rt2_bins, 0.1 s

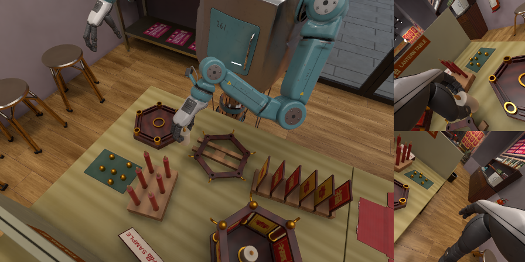R 400 -380 1035, 0 0 -100, 100 0 0, 96, tips 15 -12 123, 24 105 124, 6 106 125. L 460 79 927, 0 0 -100, -100 -4 0, 31, tips 15 -23 124, 23 -69 125, 7 -69 125. Base. Camera 762 377 1500, -47 -38 -80, -66 75 3

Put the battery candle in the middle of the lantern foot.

0 128 128 128 128 128 128 0 128 128 128 128 128 128 128 128 128 125 110 129 128 128 128 213 128 128 128 128 128 128 128 128 128 128 128 128
